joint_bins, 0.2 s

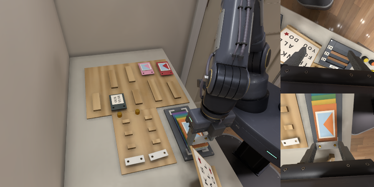R joints -16 28 9 106 -27 58 -27, 413 -87 64, 0 0 -100, -93 36 0, 58. L joints -15 19 0 86 -20 81 19, 460 183 196, 0 0 -100, 0 100 0, 110. Torso joints 415. Base. Camera 747 60 551, -42 -58 -70, -83 56 3

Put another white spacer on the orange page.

128 130 127 129 127 125 129 122 128 128 128 128 128 128 128 255 128 128 128 128
